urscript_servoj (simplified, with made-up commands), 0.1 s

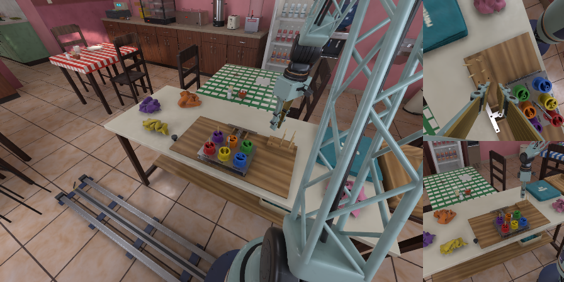R joints 37 22 121 2 37 -49, 521 -357 194, 1 2 -100, -18 98 1, 22. Torso joints 67. Base. Head -22 44. Camera 56 179 700, 66 -27 -70, -38 -93 0
servoj([0.6414, 0.3879, 2.1049, 0.0361, 0.6489, -0.8489])
rq_move(223)
set_torso([0.067])
set_base([0.000, 0.000, 0.0000])
set_head([-0.3855, 0.7764])

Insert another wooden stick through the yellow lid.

servoj([0.7027, 0.4034, 2.0966, -0.0048, 0.6398, -0.8763])
set_base([0.000, 0.000, -0.0002])
set_head([-0.3835, 0.7767])
